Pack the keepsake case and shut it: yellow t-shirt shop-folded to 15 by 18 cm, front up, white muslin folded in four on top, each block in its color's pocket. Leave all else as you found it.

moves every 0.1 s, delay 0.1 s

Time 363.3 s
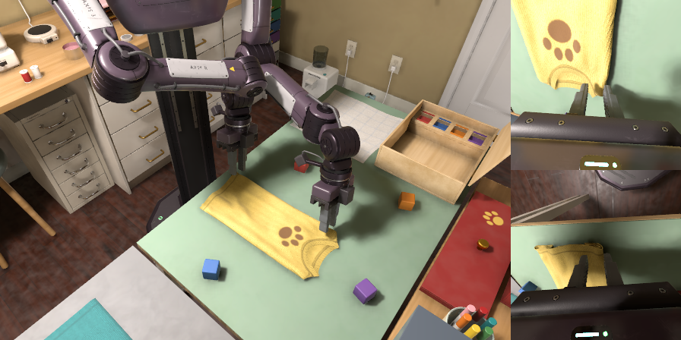C546 R486678421496595469566525570024e434587400 L541678374496595469566526570024e498621470

R499493501500500500508e504492497 L499493501500501500508
R499496499500499500500 L498495501
R499497497500497500516 L497496501500502499516
R500497496501495500500 L496497503501505499500
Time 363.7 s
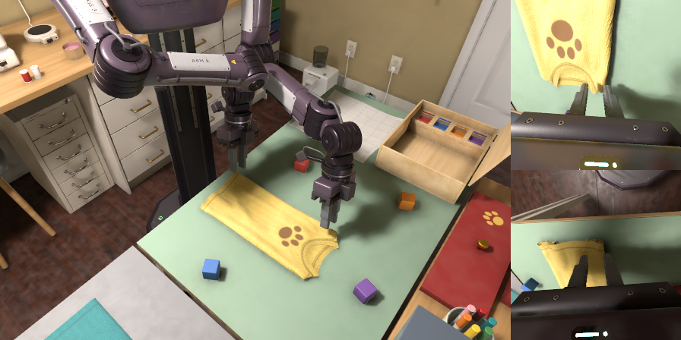C546 R486676421496595469565526571024e436584399 L541675374496595469567526570024e497621470

R501497494501494500526 L495497504501507498526
R501498492501492501500 L494497504500507498500
R501498490501490501500 L493498505500509498500
R502497489501489500500 L492498505501510498500
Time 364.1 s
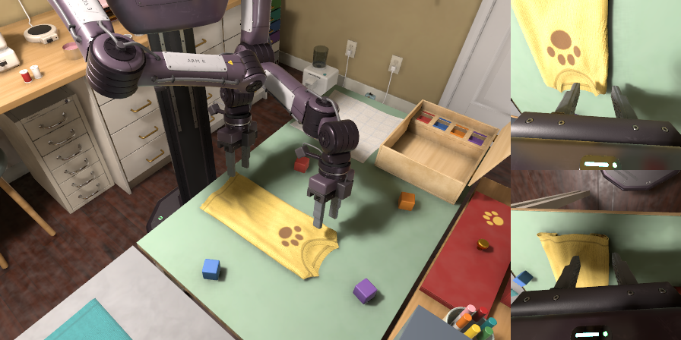C546 R487675418499596470557525578050e435582397 L539674376495595470574523563050e497621471

R503497487502488500500 L491498506501511497500
R503498486502487501500 L491497506501513497500
R503498485502486501500 L490497507501514497500
R503498484502484501500 L490498507501515497500
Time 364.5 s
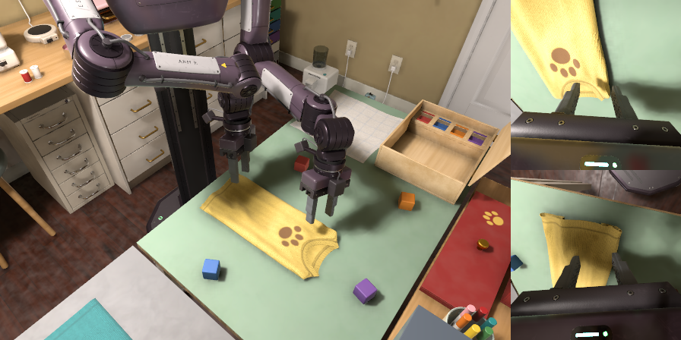C546 R488674412503596473541523588050e431578392 L536674378494596472586519548050e497621473

R503498483502483501500e490486488 L489499508501516497500
R503498483503483500500e491485489 L489498508501516496500
R504498483503483500500 L488498508501516496500
R504498482502483501500 L489498508502517496500
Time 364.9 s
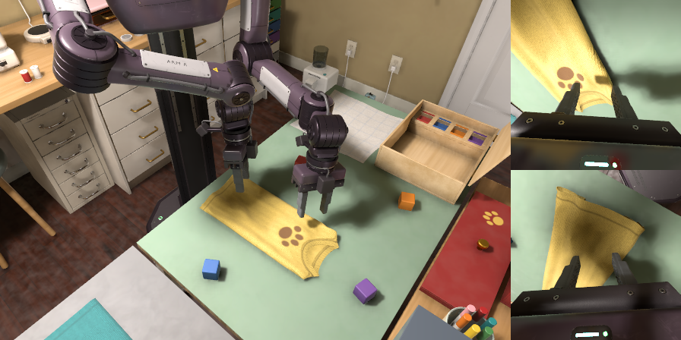C546 R490673404508597478516520597050e427573387 L531673381493597476596514526050e496622475

R504498482502482501500 L488497508502517497500
R504498482503482501500 L488498509501517497500
R503498481503482501500 L488499509501517496500
R503498481502482501500 L489499509501517496500
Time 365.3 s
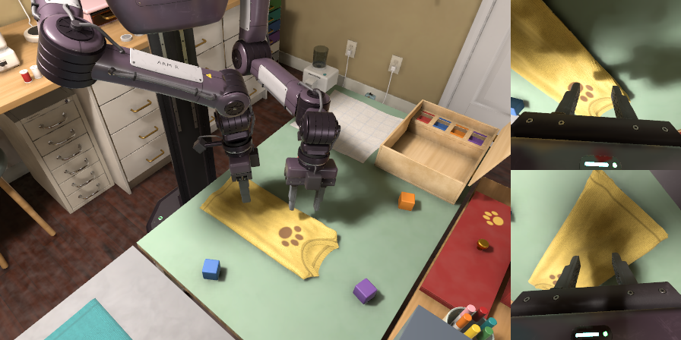C546 R492673396511598485489516598050e424568384 L527673385492598480600508501050e496622478

R503498482502482501500 L489498508501517496500
R503498483503482501500 L489498508501517497500
R503499483502483501500e503490499 L490499508502516497500
R503499483502484501500 L489499507502515497500
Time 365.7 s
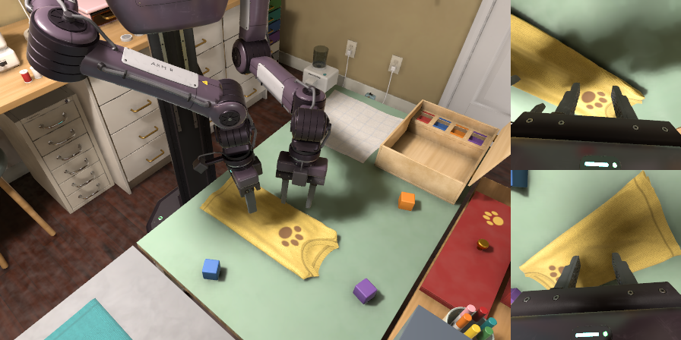C546 R494672387513599492463512592050e423564383 L522672388493598483597503475050e496622480

R503498484502484501500 L490499507501515496500
R503498485502485500500 L491499507501514497500
R502499487502486500500 L492499507501513497500
R501499488502487501500 L491499506501512497500
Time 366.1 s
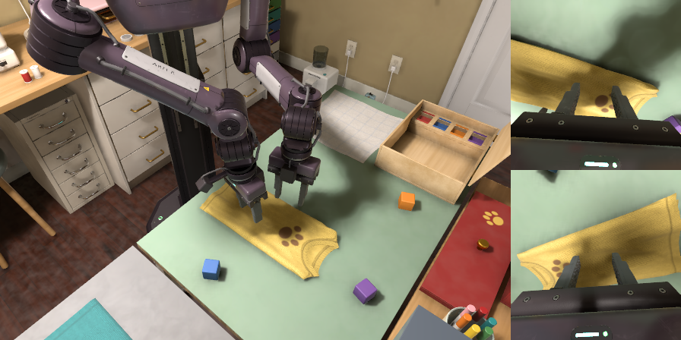C546 R495672380513599498442509581050e425561383 L518672391495599486589499454050e496623482

R502498489501489501500 L492499506501511498500
R502499490501490500500 L494499505500509498500
R501499492501492500500 L495499504500508498500
R500499493501493501500 L495499504501507499500
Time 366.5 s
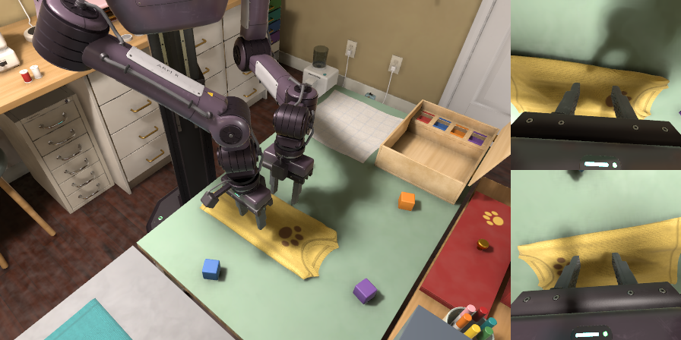C546 R496672375512599503429507570050e427560384 L516672393497599488580495441050e496623484

R500499495501495500500 L496499503501505499500
R499499497500497500500 L497499502500503499500
hold
hold
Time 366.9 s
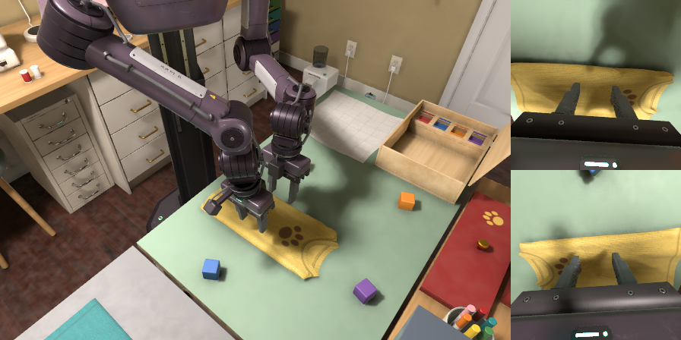C546 R497672373511599504424505565050e429560385 L514672394497599489576495435050e496623484

R499499501500500500500
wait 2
R498503501 L499502501
R498506501501500501500 L498505501501500501500
R499507501501499501500 L498508502
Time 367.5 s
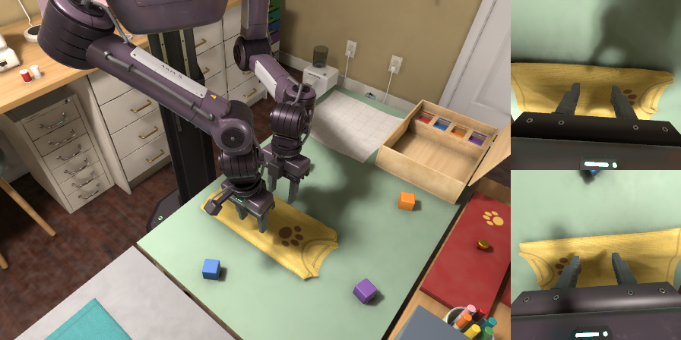C546 R497673373511599504424505565050e429560385 L514672394497599489576495435050e496623484

R499508501501499501500 L499509502501500501500
R498510502 L499510502501499501500
R498511502501500501500e506514507 L498510501501499501500
R498511501501499501500e506516508 L498511502501500501500
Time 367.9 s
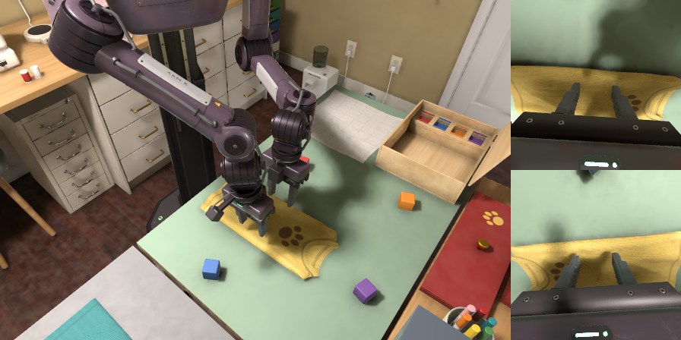C546 R497677373509599506424503564050e431563387 L514677394495599491577498436050e498623484

R498510502501499501500e506515508 L498510501501500502500
R499509502500500501500e506513508 L498509501
R499508501e505511507 L498508501
R499507501500500500500 L499507501
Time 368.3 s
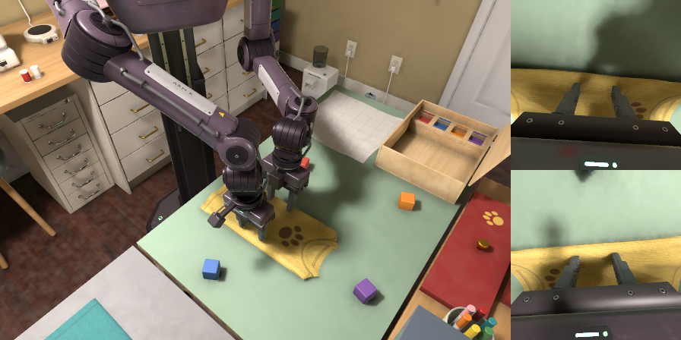C546 R496682373507599508423500564050e433569390 L514682395493599492577500436050e499623484

R498505501 L499505501
R498505501 L499504501
R498504500 L499504501
R499503501 L499504501
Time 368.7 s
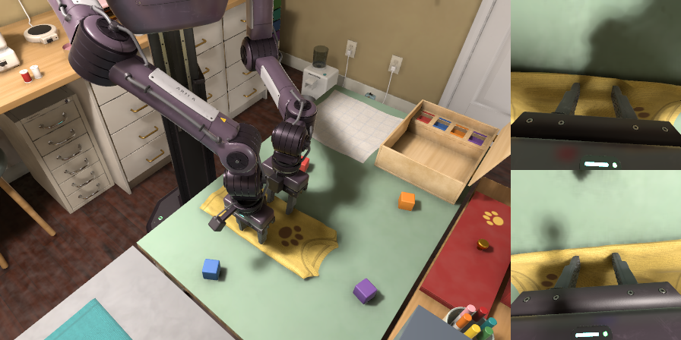C546 R496685374507599508423500564050e434572391 L514684395493599492577500436050e501623484

R499502501
R498502500
L499502501
hold
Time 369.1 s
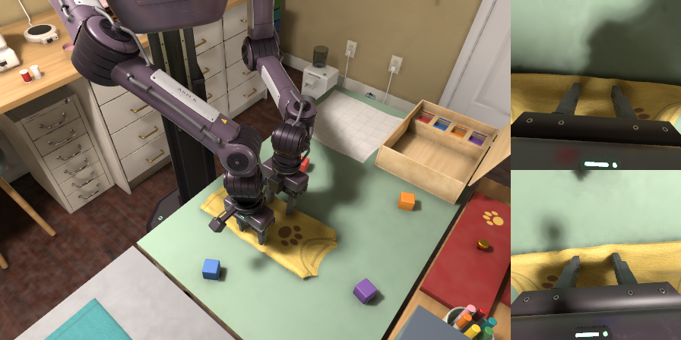C546 R496685374507599508423500564050e435572392 L514685395493599492577500436050e502623484

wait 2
R499501501500500500490 L499501501500500500490
R499501501500500500490 L499501501500500500490
R498501501500500500490 L499502501500500500490
R498501501
hold
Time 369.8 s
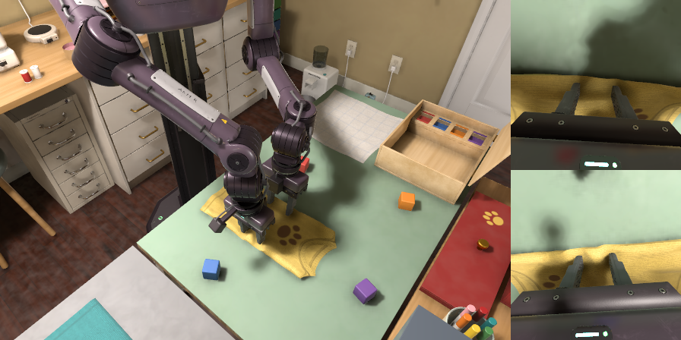C546 R496685373507599508423500564041e435573392 L514685395493599492577500436050e502623485

L499501501500500500490
L499501501500500500503
hold
R498501501500500500493 L499501501500500500494
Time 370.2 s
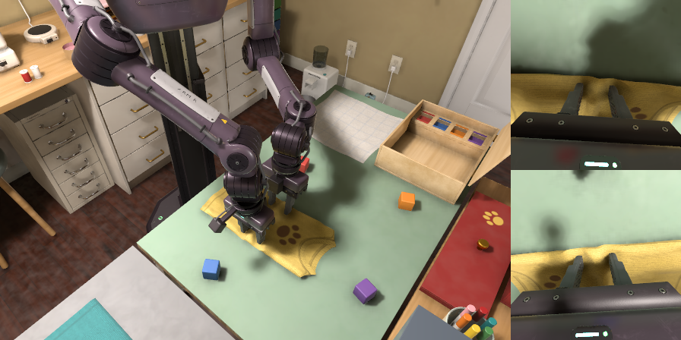C546 R496685373507599508423500564040e435573392 L514685395493599492577500436040e502623485

hold
hold
R499501501500500500504 L499502501501500500490
hold
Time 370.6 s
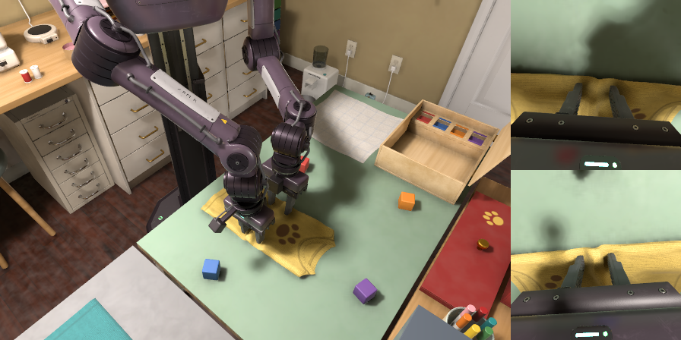C546 R496685373507599508423500564034e435572392 L514685395494599492577500436036e502623485

hold
hold
R498501501500500500492 L499501501500500501493
R498501501500500500490
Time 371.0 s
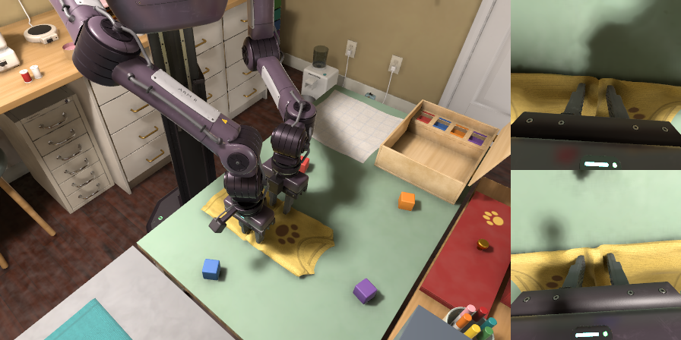C546 R496685373507599508423500564034e435573392 L514685395493599492577500436027e502623484

R499501501500500500490 L499502502500500500500
hold
R498501502500500500494
R498502502500500500503
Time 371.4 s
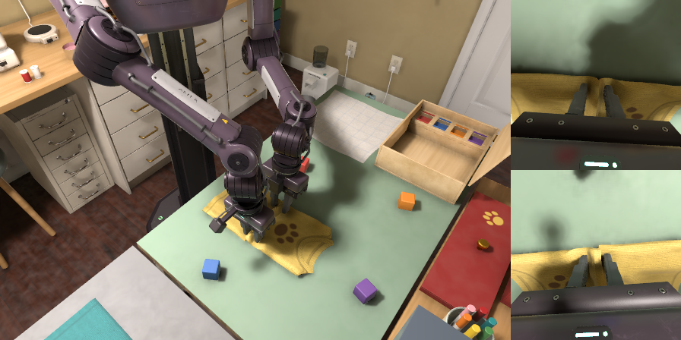C546 R496685373507599508423500564025e435573392 L514685395493599492577500436027e502623484

R498502502500500500495 L499501502500500500492
R498501502
L499502501
hold
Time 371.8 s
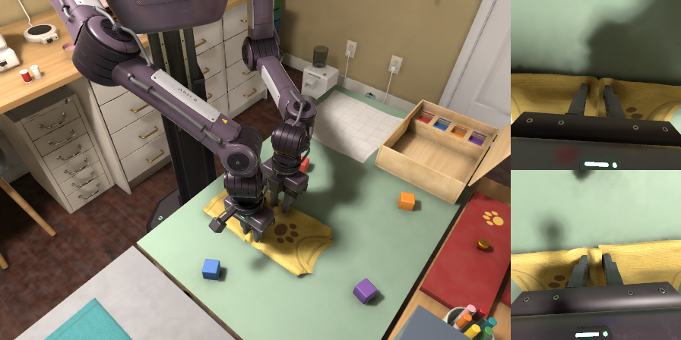C546 R496685373506599508423500564020e435573392 L514685395493599492577500436022e502623485

hold
hold
R499502501500500500490 L499502501500500500492
R499502501500500500490
hold
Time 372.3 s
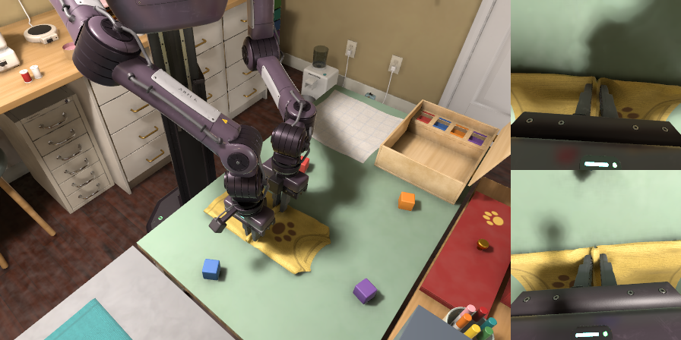C546 R496685373507600508423500564012e435573392 L514685395493599491577500436012e502623485

hold
R498502502500500500495 L499502502501500500495
hold
hold
hold
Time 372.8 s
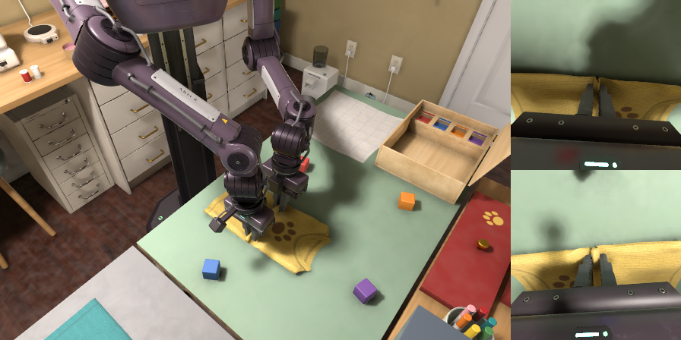C546 R496685373507600507423500564012e435572392 L514685395494599492577500436008e502623484

hold
hold
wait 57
Le495501501
hold
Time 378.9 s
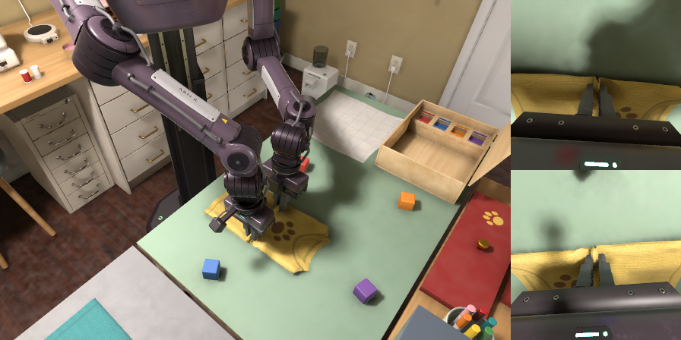C546 R496685373507600507423500564008e435572392 L514685395494599492577500436008e502623484

Le492500503
hold
Le493500502
R498502502501500500500
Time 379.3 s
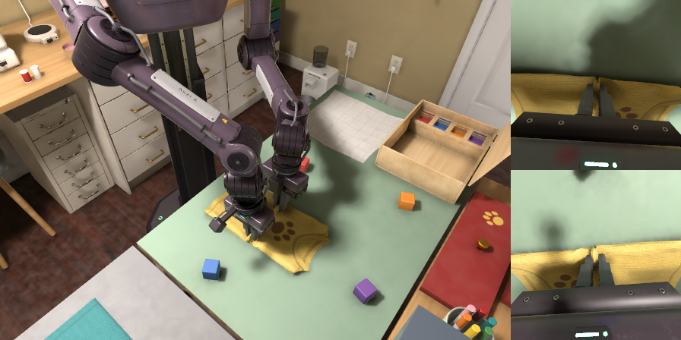C546 R496685373507600507423500564008e435572392 L514685395493599492577500437008e499623486

R498500502 L499500501
R498499502 L499498501
R499496502 L499495501
R499492502499500499500 L499492501
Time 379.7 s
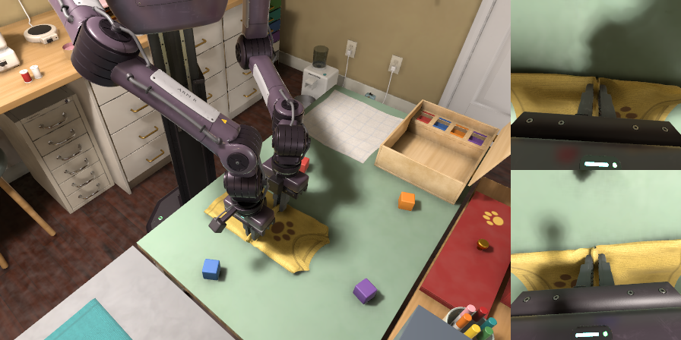C546 R496685373507599508423500564008e435572391 L514685395493599492577500436008e497623487

R498489501 L499490502499500500500
R498488501 L499489501
R498488501 L499488501499500499500
R499488500 L499488500
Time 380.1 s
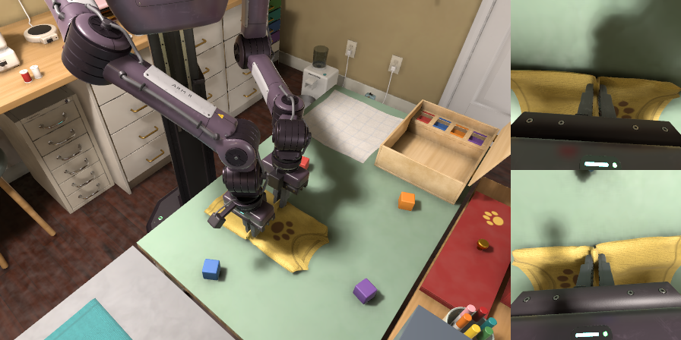C546 R496681374508599507423501564008e432570389 L514681395493599491577500436008e496623487

R499487501500500499500 L499488501500500499500
R499487502499500498500 L499487500499500499500
R498486501 L499486501499500498500
R499485501499500499500 L499485501499500498500
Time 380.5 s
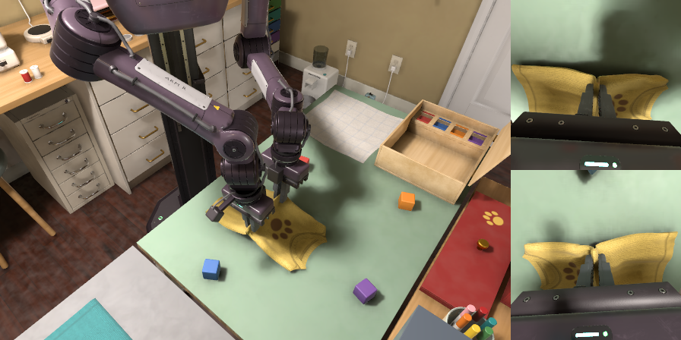C546 R496676373509599506423503564008e429566386 L514676395495599490577498436008e496623488

R499483500498500498500 L499484501499500498500
R499483501498500498500 L499483501498500498500
R498483501499500498500 L499482501498500498500
R498482501499500497500 L499482501498500498500
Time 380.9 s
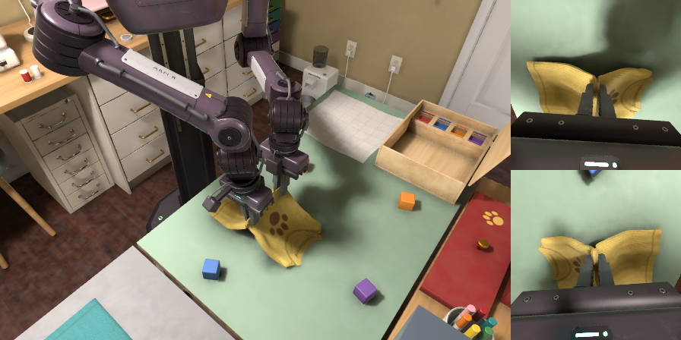C546 R496669373511599504423506564008e425562383 L513669395498599488577494437008e496623489

R499482501498500497500e491488494 L499483501498500498500
R500482501498500498500e494487496 L499483501498500497500e508500502
R499482501498500498500 L500482501498500497500e510499501
R499483500498500497500 L500483500498500497500
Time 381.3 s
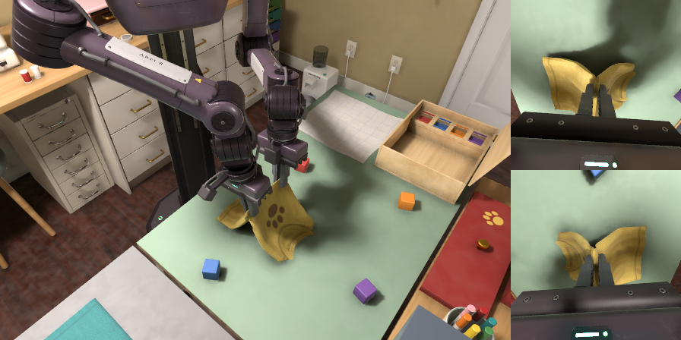C546 R496661374515599502423511563008e421556381 L513661395501599485577490437008e498623491

R499484500498500497500 L500484500498500497500
R500484500498500497500 L500483500498501498500
R500483500498500497500 L500483500498501498500
R500482500497501497500 L500483500498500497500
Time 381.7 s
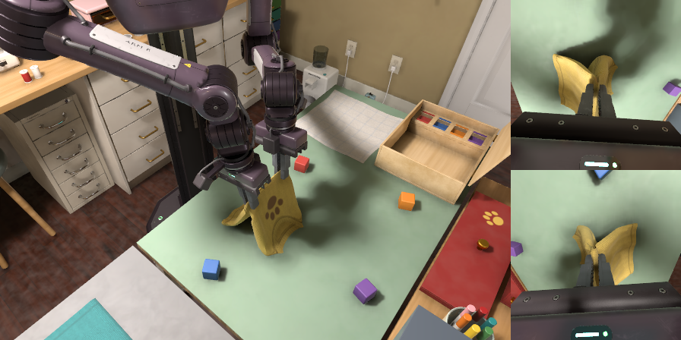C546 R496654373519598498424516563008e416552379 L514654395505598482576485437008e500623492

R500483500497501497500 L500483499497500496500
R500483500498501497500 L500483499497501497500
R499483500498501497500 L501483499498501497500
R499484500497500497500 L501483499497500497500
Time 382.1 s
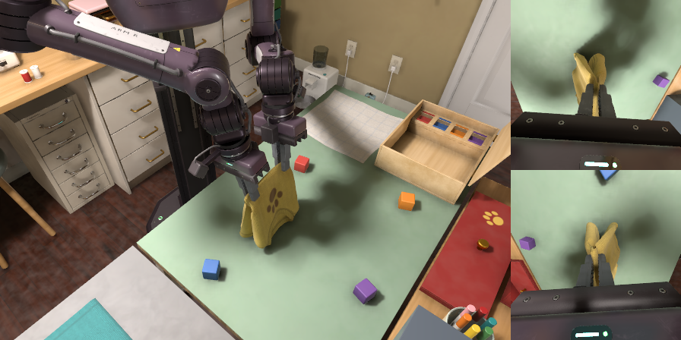C546 R497647373523597494426522563007e412549378 L514647394509597478575479437008e503623491

R500484499497500497500 L500484499497501497500
R500485499498501497500 L500485499498501497500e512499496
R499486499498502497500 L501487499498501497500e513499496
R500487499497501497500 L501488499497501497500e509500496
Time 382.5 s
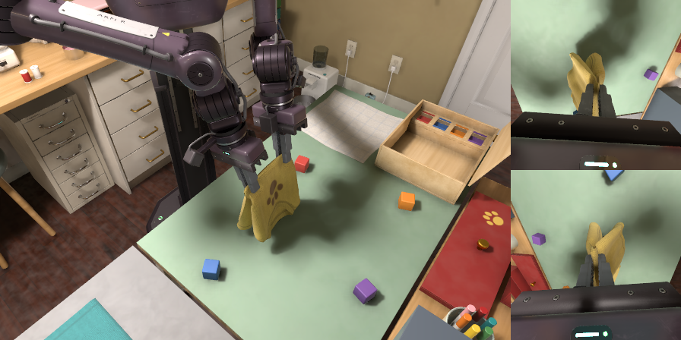C546 R497640372528596490427527563007e408546377 L514640393513596475573473437008e507623491

R500488499497501497500e496492500 L500488497497501497500e506500495
R499489499498502497500 L499488496497502497500
R497489497497503498500 L499489494497504497500
R496490495497505498500 L499489492497505498500
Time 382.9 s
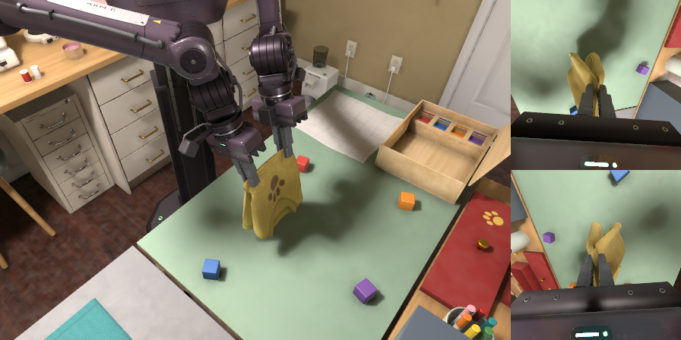C546 R497635371531594486430533563007e406542377 L515635392517594470570467437008e511622489

R496489493497506497500 L499489490497505498500
R495489492497506497500 L499490488497506497500
R494489492497507498500 L498490486497507497500
R494490491497508498500 L498489484497508498500
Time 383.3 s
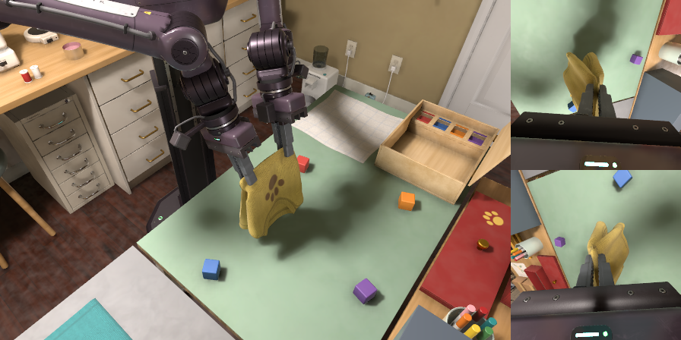C546 R495630368533592479437538567007e402541376 L515631387518592465564462433008e511622486

R494490490497509498500 L498490483497509498500
R493490490497509498500 L498490483496509498500
R493491490496509498500 L498490483496509498500
R493491490496509498500 L498490482497509497500
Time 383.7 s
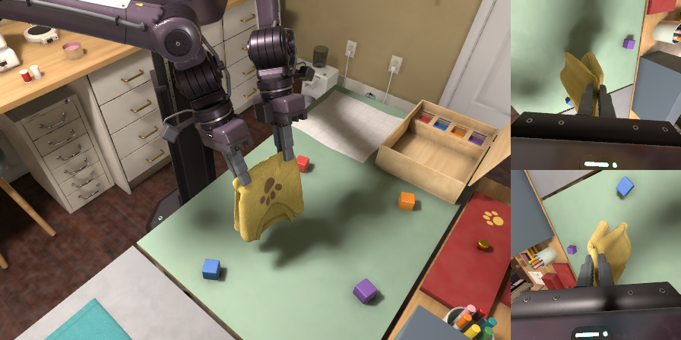C546 R493626364533590471447543573007e400539376 L514626379515590459553457427008e509622480

R493491490497509498500 L497491483497509498500
R493491490497509498500 L497492483497509498500
R493492490497509498500 L497493484497508498500
R493493491498508498500 L498492485497508498500
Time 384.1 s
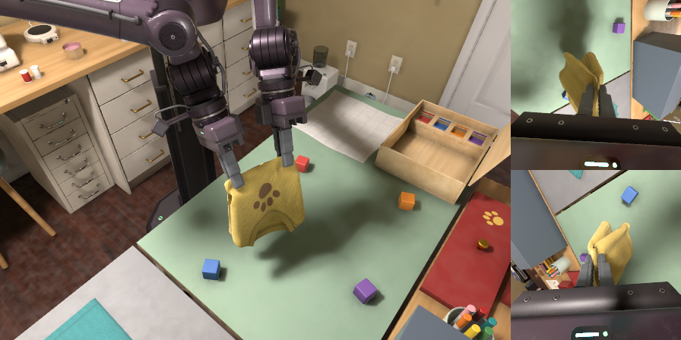C546 R490623359531587462459548577007e398538376 L513623371512587453542453422008e506622474

R494494492498507498500 L498493486497508499500
R494495493498507499500 L498494487498507499500
R495495494498506499500 L498496490498506499500
R496496495498505499500 L498496492498505499500
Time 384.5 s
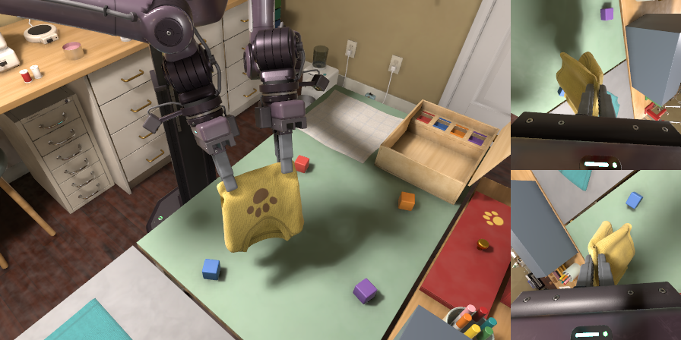C546 R487620355528585456469552580007e397538376 L512620364508585449531449420008e503621469

R497497497499504500500e501496501 L499497494499503499500
R498498499 L499497497499502499500
R499498500500501500500 L500498499
hold
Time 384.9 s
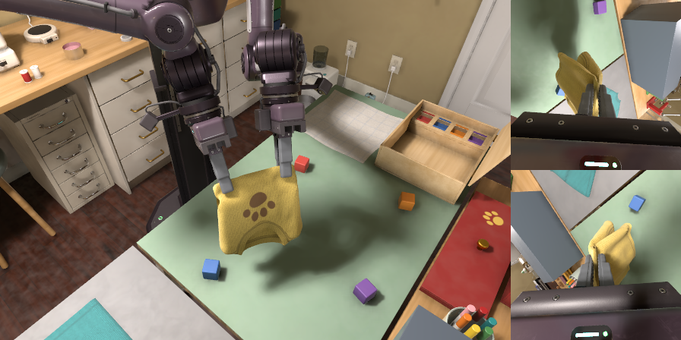C546 R486619353526584453474553581007e398536377 L512619361506584447526447419008e502620467

hold
hold
hold
hold
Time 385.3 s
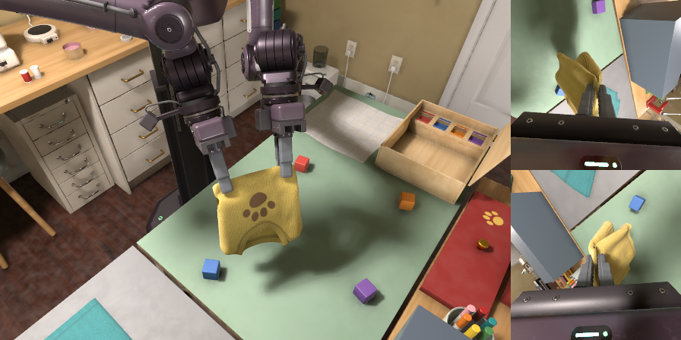C546 R486619353526584453474553581007e398536377 L512619361506584447526447419008e502620466

hold
hold
hold
hold
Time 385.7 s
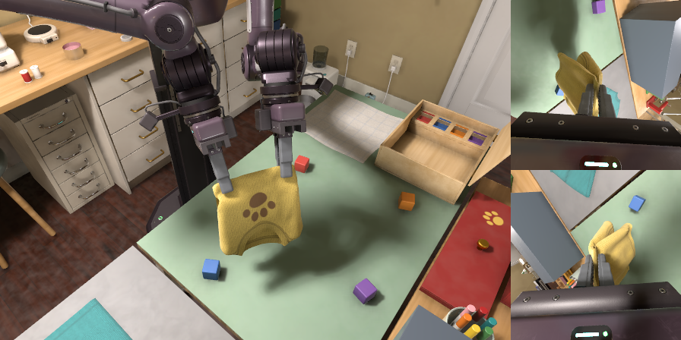C546 R486619353526584453474553581007e398536377 L512619361506584447526447419008e502620466

hold
hold
hold
hold
B499504505
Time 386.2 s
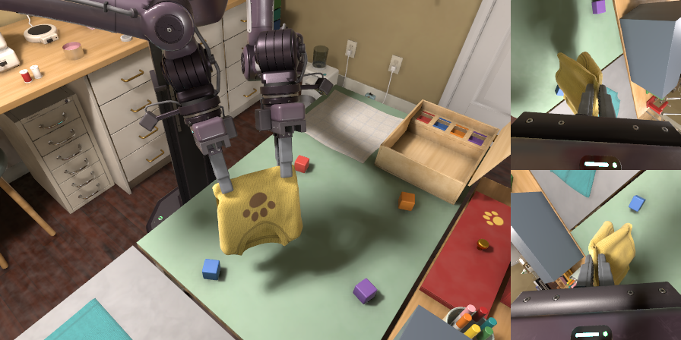C546 R486619353526584453474553581007e398536377 L512619361506584447526447419008e502620466

B498512515
B496524528
B493535541
B490544552
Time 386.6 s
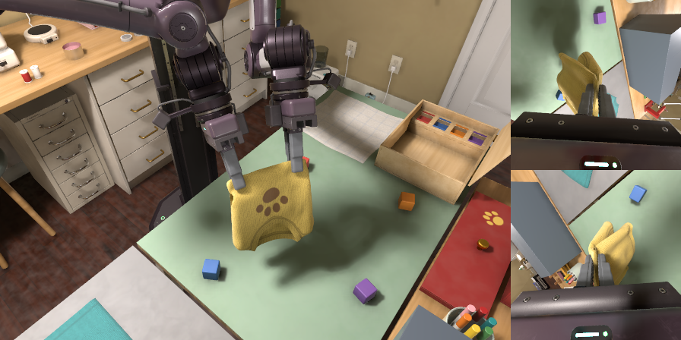C546 R494619356529584455471553580007e407536377 L520619366509584447529447420008e507620472

B489550561
B488555567
B487558570
B486558570
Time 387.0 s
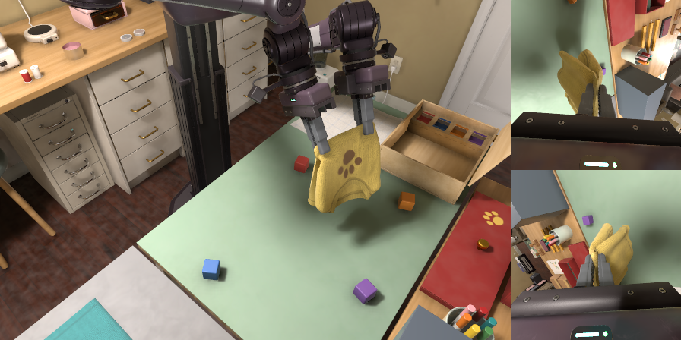C546 R537619381536585460457553573007e446536385 L561619395518584449544447427008e526620495

B486556568
B488552564
B490546557
B492539547
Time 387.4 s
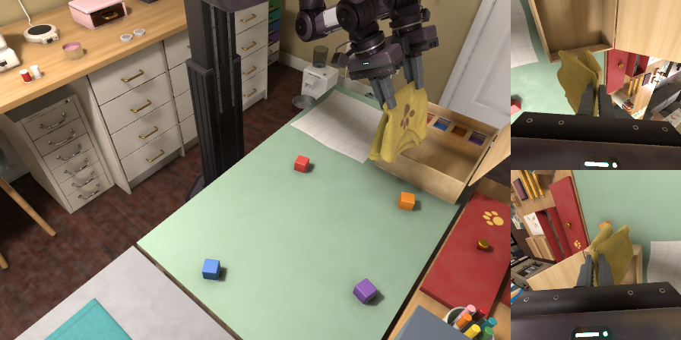C546 R577619417543585468442553563007e487536402 L598619436528584454558447438008e544620527

B494529535
R496500496500500499500 L496499497 B496518522
hold
hold
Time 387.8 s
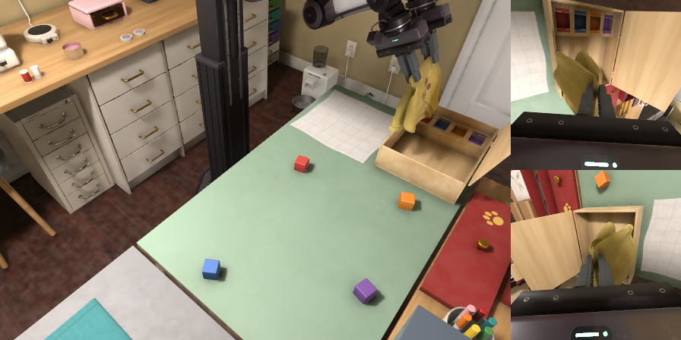C546 R596619441546584473436553555007e507536414 L614619462533584457564447445008e550620545

hold
R500499501
hold
hold
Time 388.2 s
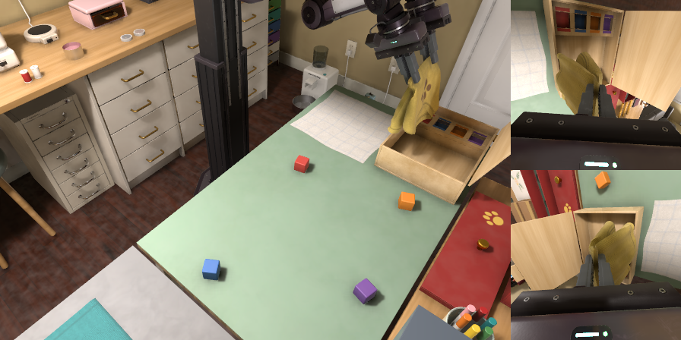C546 R595619439547584474436553556007e508537414 L613619460533584458564447444008e550620545

hold
hold
hold
hold
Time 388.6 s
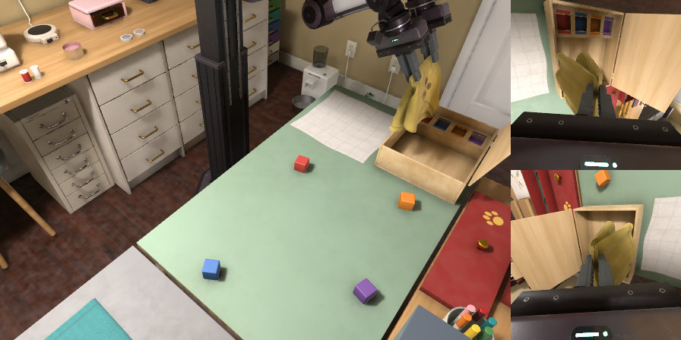C546 R596619440547584473436553555007e508536415 L614619461533584458564447445008e550620546

hold
hold
hold
hold
